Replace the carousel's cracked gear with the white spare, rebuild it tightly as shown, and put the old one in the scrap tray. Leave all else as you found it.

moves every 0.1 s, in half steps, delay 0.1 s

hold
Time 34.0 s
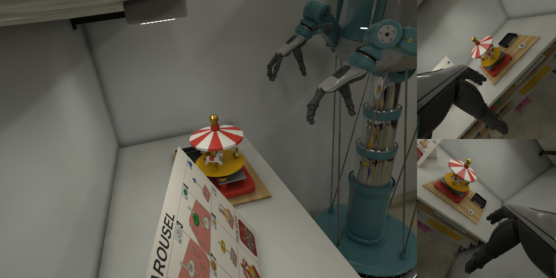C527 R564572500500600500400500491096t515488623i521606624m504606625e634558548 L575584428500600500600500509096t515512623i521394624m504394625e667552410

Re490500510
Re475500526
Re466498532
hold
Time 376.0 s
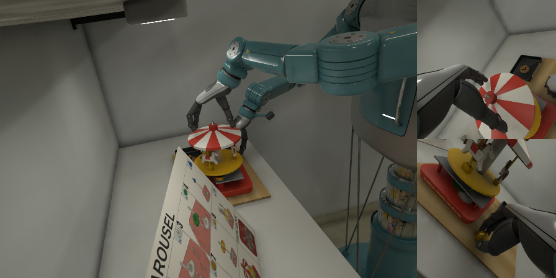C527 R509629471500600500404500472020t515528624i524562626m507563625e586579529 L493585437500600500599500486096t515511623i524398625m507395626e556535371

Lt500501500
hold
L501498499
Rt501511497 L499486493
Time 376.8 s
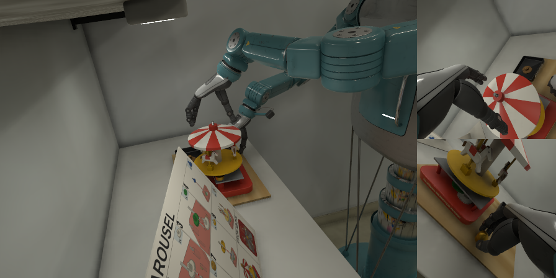C527 R509627471499600500404500471019t515529624i524562626m506563625e585578529 L494578434500600500599500486096t515512623i524394624m507394626e556533368

R500436503501478499500i498493498 L586486478500492503500e504492445
R499428501500470500500 L602494479499492504500e505494449
R500426503499466499500 L603498480499490504500e507498459
R500428503499464499500 L603510483500488503500e505506472
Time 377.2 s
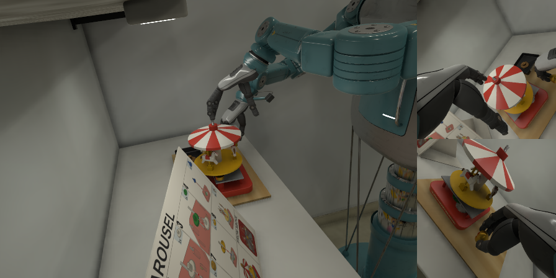C527 R509613471499600500411500455019t515529624i524562626m506563625e582572534 L511575429496600500600504491096t515512623i524394624m507394626e556531356

R501428501500462500500 L602524485500488503500
R501430499500462500500 L586550489499486504500
R497432497500462500500 L566574495499486504500
R494438492500462497500 L541594504499488504500
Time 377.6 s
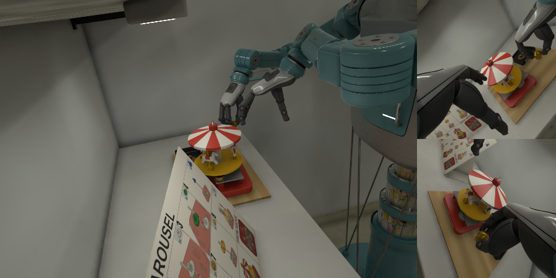C527 R510598471499600500426499433019t515529624i524562626m506563625e578564538 L530582426492600500600508501096t515512623i524394624m507394626e557534352

R491440486500464497500 L516602510499488504500e505554527
R487446479500464500500 L500604511500488503500e507552530
R486452475500462500500 L496602513501490504500e512556528
R484456468500462500500 L493598513500492506500e514556528
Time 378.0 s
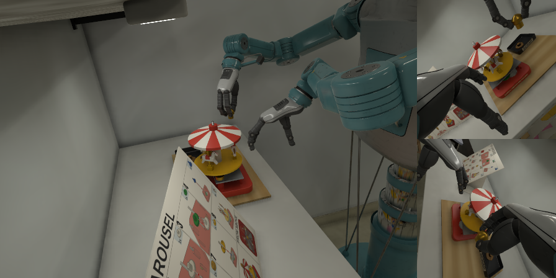C527 R507586468500600500447500415019t515529624i524562626m506563625e571558535 L533603428489599499599511510096t515512623i524394624m507393626e559546357

R483460461500464500500 L493590510499492504500e514550528
R480464455500464500500 L494568509500494503500e513536521
R477470449500462500500 L497546506501496501500e510524513
R472474445500462500500 L499522501
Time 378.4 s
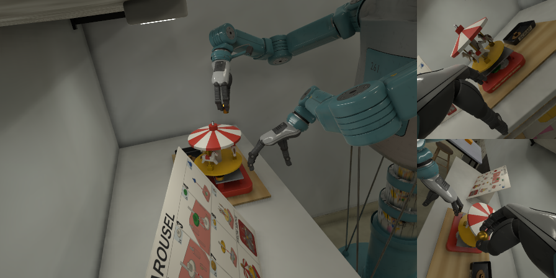C527 R503578459500600500473500404019t515529624i524562626m506563625e562554525 L532620430487599498598513515096t515512623i524394624m507394626e562556363

R470478440500464500500
R468478438500464500500
R471478438500462500500
R472482440500464503500 L500500500
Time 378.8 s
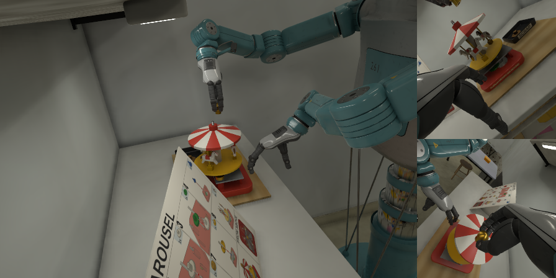C527 R497573447501600500500500400019t515529624i524562626m506563625e552547509 L532622430487599498598514515096t515512623i524394624m507394626e562558364

R474488444500468503500
R483502466501480501500
R493512487500490500500
R499512499
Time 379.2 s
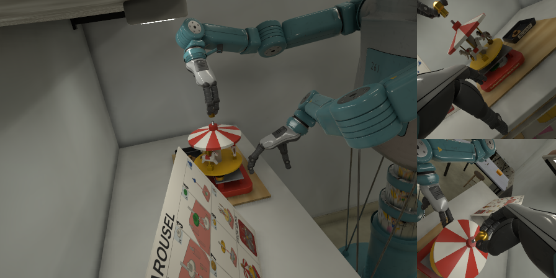C527 R493572437500600500520500402019t515529624i524562626m506563625e547538490 L532622430487599498598514515096t515512623i524394624m507394626e562558364

hold
R500502500501502501500
hold
R499500501
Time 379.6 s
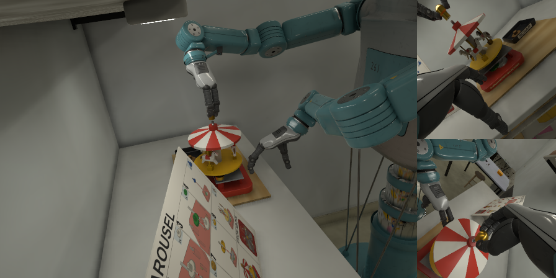C527 R493573437500600500520500402019t515529624i524562626m506563625e547538489 L532622430487599498598513515096t515512623i524394624m507394626e562558364

hold
hold
L490510499
L483522497
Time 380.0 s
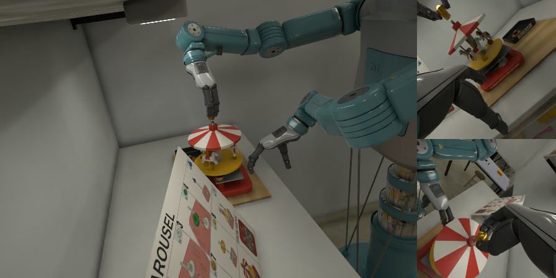C527 R493573437500600500520500402019t515529624i524562626m506563625e547538489 L532622430487599498598514515096t515512623i524394624m507394626e562558364

L483530497
L486528497
L490522499501502501500
Rt500511497m500497499 L497516500
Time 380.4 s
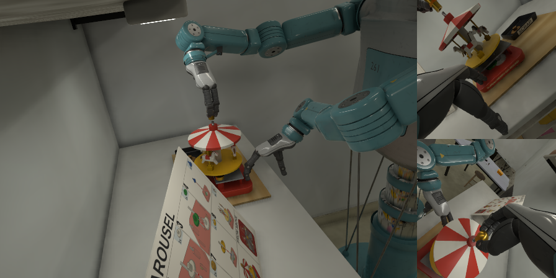C527 R493573437500600500520500402019t515529624i524562626m506563625e547538489 L528628429487599498598513515096t515512623i524394624m507394626e563560365

hold
L501506499
L499506499499500499500
Lm500502500
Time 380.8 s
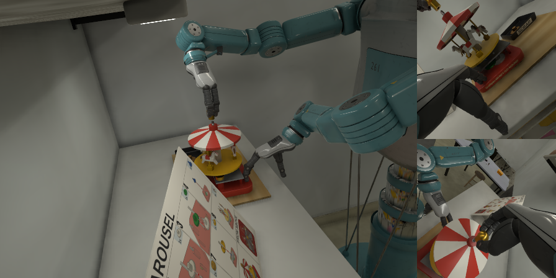C527 R493573437500600500520500402019t514529624i524562626m506563625e547538489 L528629430485599498598515515096t515512623i524394624m507393625e564561365

hold
L501504499
R500504500
R501508501 Lm499502501
R501512501
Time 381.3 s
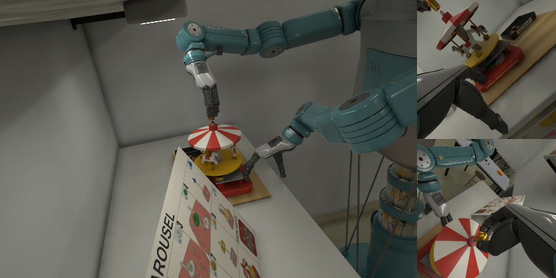C527 R493573437500600500520500402019t514529624i524562626m506563625e547538489 L528629430485599498598515514096t515512623i524394624m507393625e564561365

R500512500
R499510499
R500512500 Lm500503501
R500500500 L500500500500500500500
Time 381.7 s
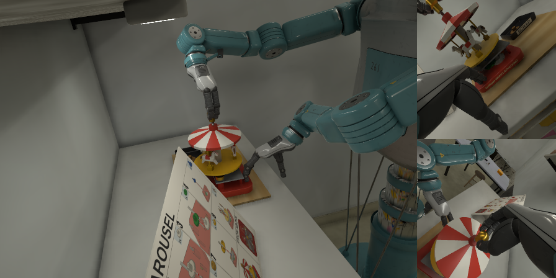C527 R493575437500600500520500402019t514529624i524562626m506563625e547540490 L528629430485599498598515514096t515512623i524394624m506392625e564561365

hold
Rt503512497 Lm499503501
hold
Lm500503501
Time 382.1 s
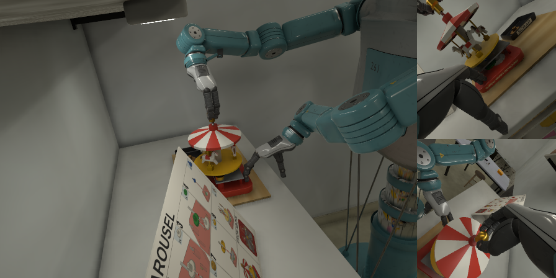C527 R493575437500600500520500402019t514529624i524562626m506563625e547540490 L528629430485599498598516514096t515512623i524394624m506393625e564561365

hold
hold
hold
hold
R500498500
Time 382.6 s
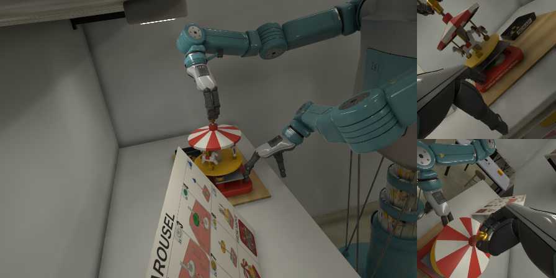C527 R493575437500600500520500402019t514529624i524562626m506563625e547540490 L528629430485599498598516514096t515512623i524394624m506394626e564561365

R501498499
R499498499 Lm500502500
R497496500
R497496500
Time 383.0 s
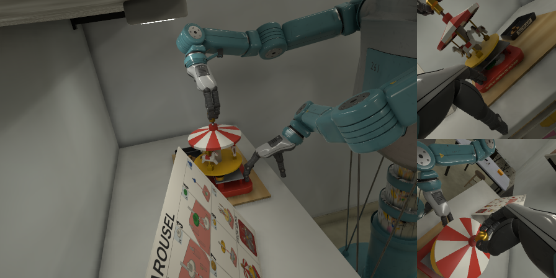C527 R493575437500600500520500402019t514529624i524562626m506563625e547539490 L528629430485599498598516514096t515512623i524394624m506394626e564561365

hold
R500502500
hold
R500504500
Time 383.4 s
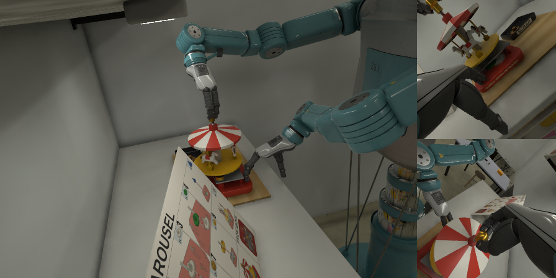C527 R493575437500600500520500402019t514529624i524562626m506563625e547539489 L528629430485599498598516514096t515512623i524394624m506394625e564561365

hold
R500502500
R500504500 Lm501502500
hold
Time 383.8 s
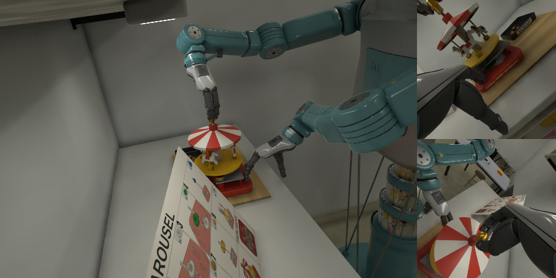C527 R493575437500600500520500402019t514529624i524562626m506563625e547539489 L528629430485599498598516514096t515512623i524394624m506394625e564561365

R501502501 Lm501501500
R500500503
R499498504
R500498503
